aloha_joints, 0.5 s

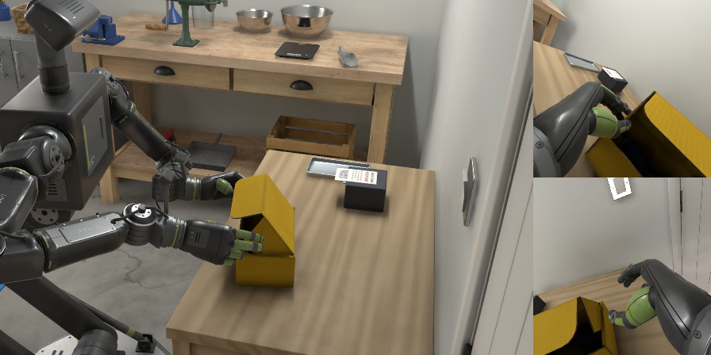R joints 15 88 -28 135 7 -38 141, 476 -273 172, 59 62 -51, 79 -59 19, 53, tips 15 13 124, 23 81 125, 7 81 125, -10 40 66, -21 39 60. L joints 35 17 -74 119 -45 -96 148, 477 8 112, 86 -46 -22, -49 -86 -13, 3, tips 15 -37 125, 25 -57 127, 6 -53 125, -10 -42 57, -21 -41 52. Torso joints 342. Base. Camera 552 -1324 871, -3 88 -47, 100 5 3
[0.615, 0.299, -1.299, 2.077, -0.793, -1.676, 2.590, 0.03, 0.015, -0.037, 0.125, 0.025, -0.057, 0.127, 0.006, -0.053, 0.125, -0.010, -0.042, 0.057, -0.021, -0.041, 0.052, 0.254, 1.532, -0.481, 2.354, 0.130, -0.661, 2.464, 0.55, 0.015, 0.013, 0.124, 0.023, 0.081, 0.125, 0.007, 0.081, 0.125, -0.010, 0.040, 0.066, -0.021, 0.039, 0.060, 0.342, 0.000, 0.000, 0.000]

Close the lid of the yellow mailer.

[0.616, 0.302, -1.300, 2.077, -0.786, -1.671, 2.587, 0.00, 0.016, -0.048, 0.122, 0.022, -0.046, 0.124, 0.006, -0.052, 0.124, -0.010, -0.043, 0.057, -0.021, -0.041, 0.052, 0.777, 1.334, -0.568, 2.144, 1.147, -0.916, 1.273, 0.55, 0.015, 0.013, 0.124, 0.023, 0.080, 0.125, 0.007, 0.081, 0.125, -0.010, 0.040, 0.065, -0.021, 0.039, 0.060, 0.342, 0.000, 0.000, 0.000]
